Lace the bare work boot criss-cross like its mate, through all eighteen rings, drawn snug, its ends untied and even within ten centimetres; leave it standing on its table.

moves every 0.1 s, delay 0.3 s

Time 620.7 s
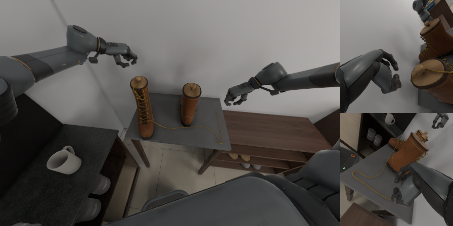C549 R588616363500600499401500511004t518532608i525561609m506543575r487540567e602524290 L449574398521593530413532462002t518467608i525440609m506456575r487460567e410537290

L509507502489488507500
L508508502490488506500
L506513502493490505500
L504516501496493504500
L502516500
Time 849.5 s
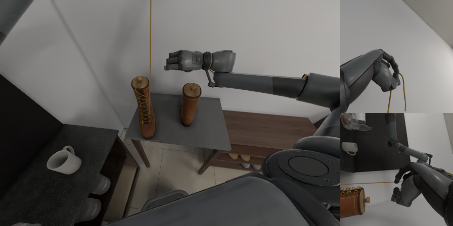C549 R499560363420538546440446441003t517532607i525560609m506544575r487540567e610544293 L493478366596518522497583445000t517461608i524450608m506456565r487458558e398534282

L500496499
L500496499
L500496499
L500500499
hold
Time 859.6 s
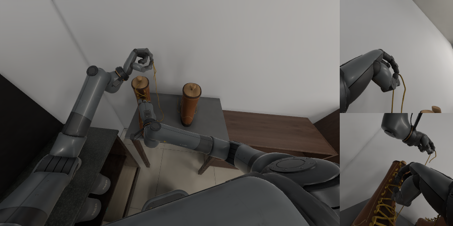C549 R464620362478557579490418556001t518534608i525559609m506544575r487540567e566612291 L482559378596518521497584445000t516462609i524450608m506456565r487458558e412596274

hold
hold
R500502502
R500505505
R500507508
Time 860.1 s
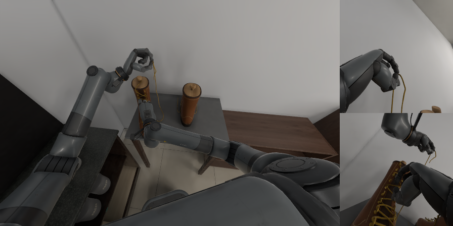C549 R464619362478556579490418556001t518534608i525559609m506544575r487540567e567612290 L482559378596517521497584445000t516462609i524450608m506456565r487458558e412596274

R500509509499501499500
R499507508
R499505506
R499503503
R500501501
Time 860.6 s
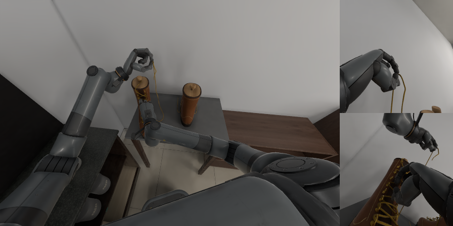C549 R464622365479557579490418556001t518534608i525559609m506544575r487540567e566612291 L482559378596518521497583445000t516462609i524450608m506456565r487458558e412596274

hold
hold
R500500500
R499500501
R499501502
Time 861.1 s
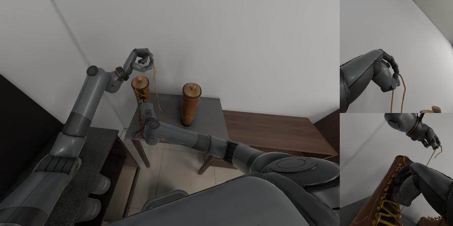C549 R464624367479557579490418557001t518534608i525559609m506544575r487540567e565612291 L482559378596518521497584445000t516462609i524450608m506456565r487458558e412596274

R499501502
R500501502
R500502502
R500502502
R500500500
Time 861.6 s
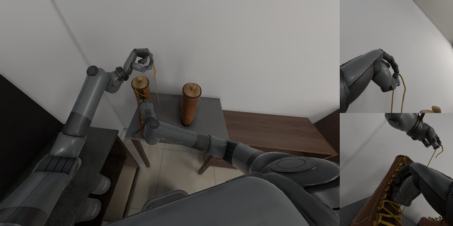C549 R463624367479557579490418556001t518534608i525559609m506544575r487540567e564612292 L482559378596518521497584445000t516462609i524450608m506456565r487458558e412596274

Rt499500500
hold
hold
hold
Rt500501499
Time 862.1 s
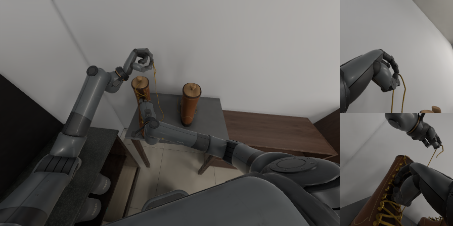C549 R463624368479557579490418557001t518534608i525559609m506544575r487540567e564612292 L482559378596518521497584445000t516462609i524450608m506456565r487458558e412596274

hold
hold
R500501501
hold
R500501501
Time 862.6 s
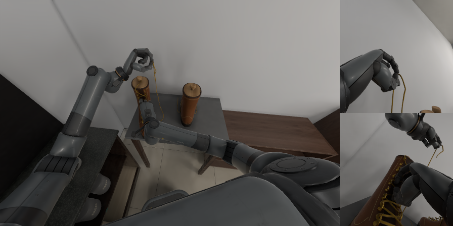C549 R463624368479557579490418557001t517534607i525559609m506544575r487540567e564612292 L482559378596517521497584445000t516462609i524450608m506456565r487458558e412596274

R500502502t500500501
Rt500499501
Rt500502501i500497500
Rt500505500i499495500
hold
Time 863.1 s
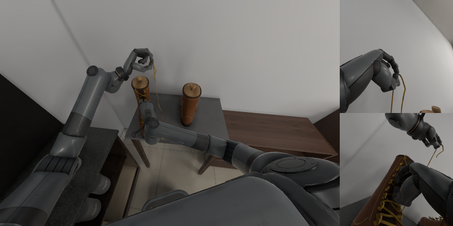C549 R463625368479557579490418556000t517535607i525559609m506544575r487540567e564612292 L482559378596517521497584445000t516462609i524450608m506456565r487458558e412596274

R499502502t500504500i499495500
Rt500503500i500495500
R500501502t500504500
Ri499495499
Rt500505500
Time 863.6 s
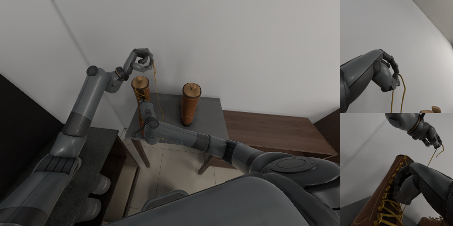C549 R463625368479557579490418556000t517538608i525554609m506544575r487540567e564612292 L482559378596518521497584445000t516462609i524450608m506456565r487458558e412596274

R500502503t501502498i500497498m500500499r500500499
Rt501505497i500495497m500500497r500500497
Rt501506497
R500501502i500495497m500500497r500500497
Rm500500497r500500497
Rm500500497r500500497
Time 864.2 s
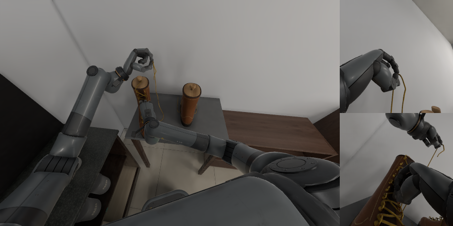C549 R463625368479557579490418556000t517540608i524550608m506544573r487540565e564612292 L482559378596517521497584445000t516462609i524450608m506456565r487458558e412596274

Rm500500497r500500497
Rm500500497r500500497
Rm500500497
Rm500500497r500501497
Rm500500497
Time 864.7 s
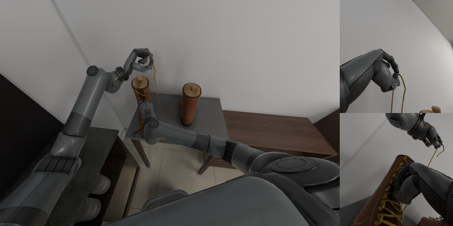C549 R463625368479557579490418557000t517540608i524550608m506544569r487540561e564612292 L482559378596517521497584445000t516462609i524450608m506456565r487458558e412596274

Rm500500497
R501500501m500501498r500501499
R501500500
R502499499r500501499
R503498497
